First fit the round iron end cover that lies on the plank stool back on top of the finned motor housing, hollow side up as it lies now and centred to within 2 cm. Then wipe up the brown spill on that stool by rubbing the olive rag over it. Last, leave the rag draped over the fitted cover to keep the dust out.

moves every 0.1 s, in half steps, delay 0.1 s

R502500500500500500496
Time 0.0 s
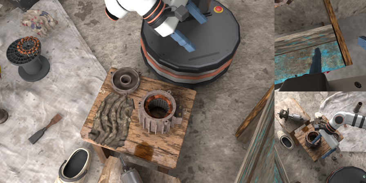C562 R533650364571564471539499592096e476612443

R492508502500504502500
R479524506502512502489
R462542512503520504500
R448556515505528505493
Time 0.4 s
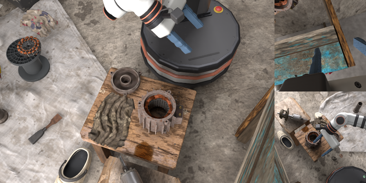C562 R528656365568565466547498588085e473610446

R442564516505532505500
R440566516505534505493
R438566517506534507500
R436568517506534507493
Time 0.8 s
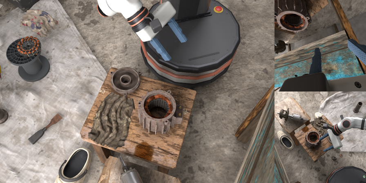C562 R514670368555569453567497574072e471609454

R438568517505534505500
R439566519506532507493
R437566519506532507500
R437568519507534505494
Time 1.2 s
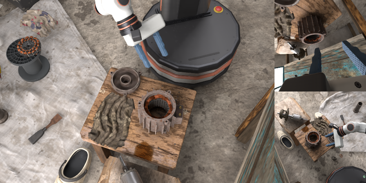C562 R500685372539573444584497555058e474612460

R439566519507534505500
R440564518506532507500
R440562518506528507500
R444560518505524505500
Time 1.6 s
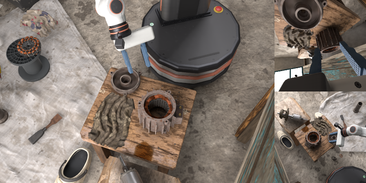C562 R486700376522577440594499533052e479618462

R452554516503520504500
R462542512503516504500
R477526507502510502500
R492510502
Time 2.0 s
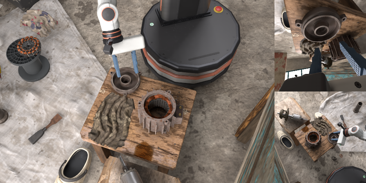C562 R478709379514579440598499522052e485622460

hold
hold
hold
hold
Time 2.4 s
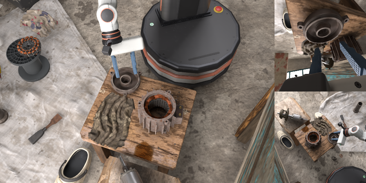C562 R477709379514579440598500522052e485622460

hold
R502498500
hold
hold
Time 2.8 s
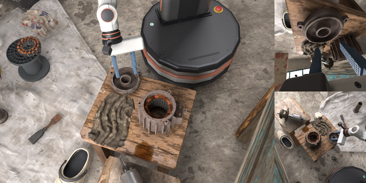C562 R478709379514579440598500522052e485622460

R496516501
R492532502
R494538501
R498540500
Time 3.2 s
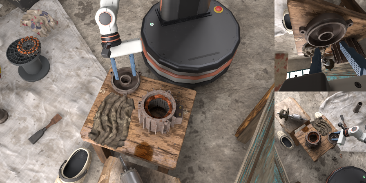C562 R476715379514579440598499522052e490626455

R500538500
R502532500500500502495
R506518501
R509506502
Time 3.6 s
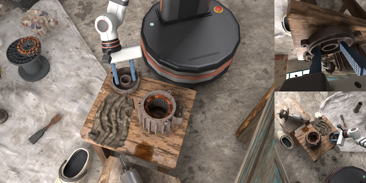C562 R476722379514579440598500522047e497628446

hold
R502498502
hold
R502498500500502500473
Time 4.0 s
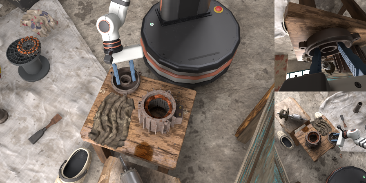C562 R477722379513579440598500522047e497628447

hold
R500498500500500500500
hold
hold
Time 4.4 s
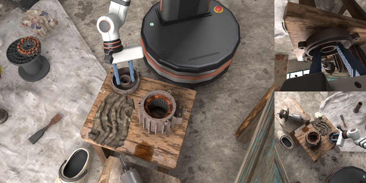C562 R477722379513579440598500522043e497628447

hold
hold
R500472500
R504444497
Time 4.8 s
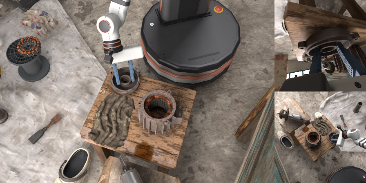C562 R477720379512579440598501521043e494628450

R514416487498494498500
R523398475498490498500
R534398465500488498500
R542410455500488498500
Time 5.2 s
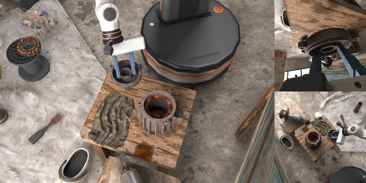C562 R480701375515579441597501526043e479618460

R553438438500488498500
R561464428500488498500
R554480436500490498500
R539486453500492498500
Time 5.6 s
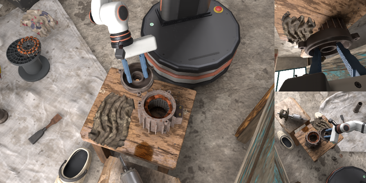C562 R492693361520579442594500534043e479618451

R521490475
R509494494
hold
hold
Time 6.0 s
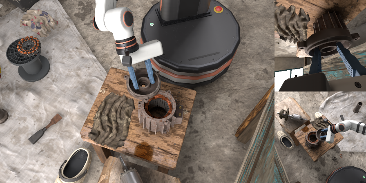C562 R494692358522579443594500535043e481619448

R518498480500498500500
R536500458500496500500
R546502444500496498500
R547502441500494498500
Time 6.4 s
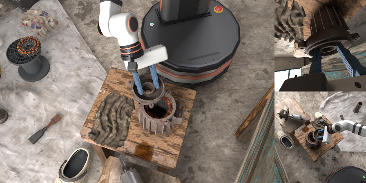C562 R500693350523579443593500538043e488622441

R538508457
R524514477500498500500
R511520492
R504522499
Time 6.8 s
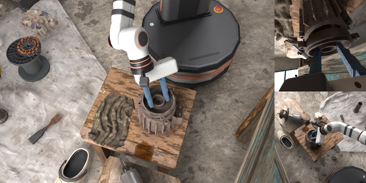C562 R506696343524579444592500540043e495623434

R500512502
hold
R501498504
hold
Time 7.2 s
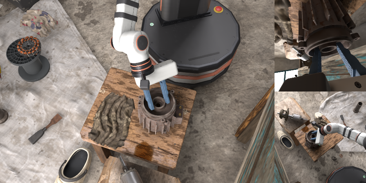C562 R506699343524579443592500540043e497624432

R502500502500500500510
R502500502500500500506
hold
hold
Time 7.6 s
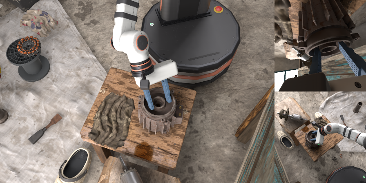C562 R506699343524579443592500540049e497624432

R500496502
R498472500
R496446499500500500503
R485426499
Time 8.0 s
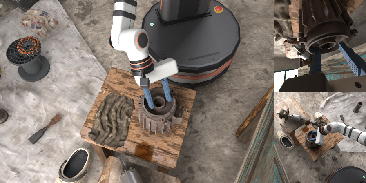C562 R506693343524579443592500539050e493623434

R476416501502504502500
R468428503
R464444503504506499496
R460456502506516491500
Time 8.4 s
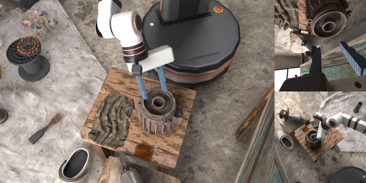C562 R499678343522580444593500536052e482616437

R460462502507524482493
R460464502508528480500
R460464504508530480500
R460464504508532480500
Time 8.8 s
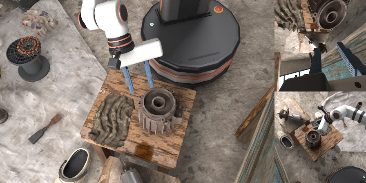C562 R490670344522580445597484516045e475610438

R460466502508530480495
R460466502506530480500
R460466504506530480500
R462468504508530480500
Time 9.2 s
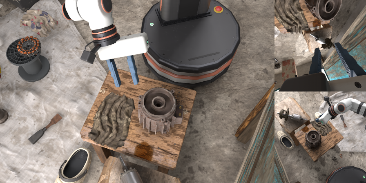C562 R481662344522580444594468492040e470603439

R468472503510534478500
R482484502515552464500
R496494501520572451497
R502498500521582445500
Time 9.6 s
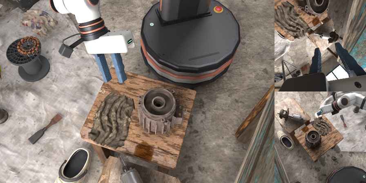C562 R476659344523580445571448453040e468599439

R502500502521584443500
R502500502523584442500
R502498500523584442500
R502498500523584442500
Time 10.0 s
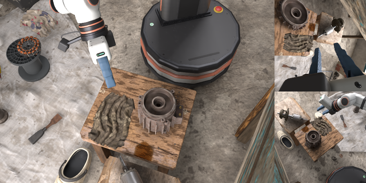C562 R476659344523580445501443418037e468599439

R502498502523584442500
R502498502523584442500
R502498502523584444500
R502500502523584444500
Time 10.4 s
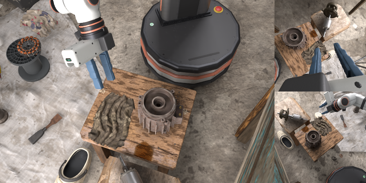C562 R476659344522580444430473434037e467599439

R502500500522578447500
R500498500514548467500
hold
R502498502
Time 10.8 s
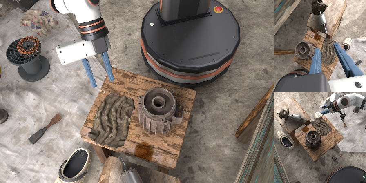C562 R476659344522580444407500464037e467599439

R502498502500500500500
hold
hold
R502500502
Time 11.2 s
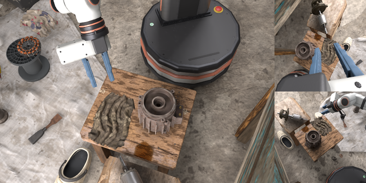C562 R476659344522580444407500464037e467599439

R502506502
R502516502e502518500
R502526500e500530498
R500534500e500538498
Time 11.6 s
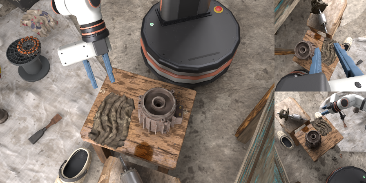C562 R476662345522580444407500464037e468603439

R500542500e504544499
R502548502e508550498
R502542502e504544499
R500536502e500540500
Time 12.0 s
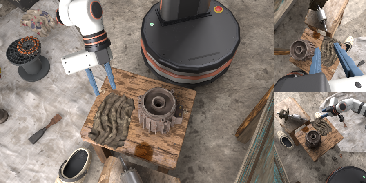C562 R476672344522580444407500463037e468612439

R500536500e500540498
R502540500e502544498
R502542502e502544500
R502538502e500540500
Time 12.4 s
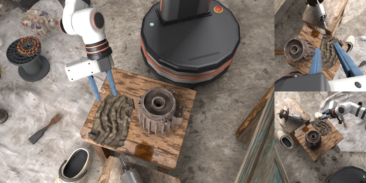C562 R476681344522580444407500464037e468621439

R500538502e500540500
R500540500e502542498
R502538500e502542498
R502536502e500540500
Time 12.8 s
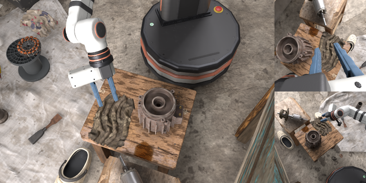C562 R476690344522580444407500464037e468630439

R500536502e500540500
R500538500e502542498
R502540500e502542498
R502538502e500540500
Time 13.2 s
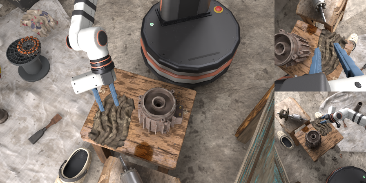C562 R476699344522580444407500464037e468639439

R502536502e500540500
R500536502e500540500
R500530500e498534498
R500520500e496526499
